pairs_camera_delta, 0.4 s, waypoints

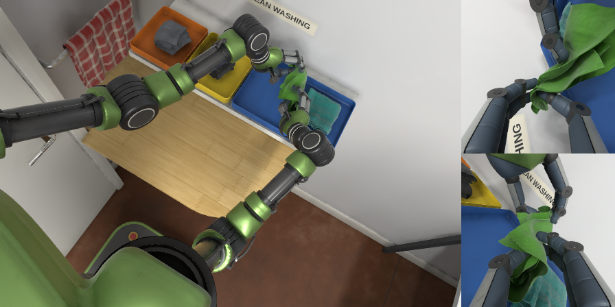R 197 -187 997, 12 -86 50, 76 -25 -60, 0, tips 0 -8 146, 12 5 148, -12 6 148. L 204 -261 996, 85 8 52, -51 36 78, 0, tips 0 6 142, 12 -7 145, -12 -8 145. Base. Camera 1284, 11 -36 -93

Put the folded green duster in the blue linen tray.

R: position x=-1 y=+15 z=+33 rotation rx=-2.1 ry=+0.1 rz=+2.5 grip=+1 thumb thumb_x=+0 thumb_y=+19 thumb_z=-10 index index_x=+0 index_y=-16 index_z=-8 middle middle_x=+0 middle_y=-17 middle_z=-8 | L: position x=+1 y=+6 z=+28 rotation rx=+0.1 ry=-0.1 rz=-1.3 thumb thumb_x=+0 thumb_y=-9 thumb_z=-4 index index_x=+0 index_y=+8 index_z=-3 middle middle_x=+0 middle_y=+8 middle_z=-4 | base forward=+0 left=+0 turn_left=+0.0
